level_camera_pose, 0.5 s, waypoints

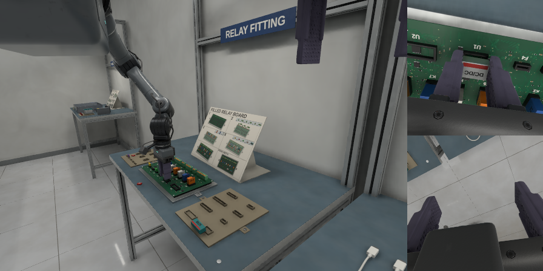R 146 -19 228, 0 100 0, 34 0 -94, 94. L -176 398 818, 0 100 0, -57 0 82, 31. Base. Camera 443, -1 28 96, 100 4 0
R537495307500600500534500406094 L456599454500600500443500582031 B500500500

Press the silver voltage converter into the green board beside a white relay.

L456603454500600500443500582001
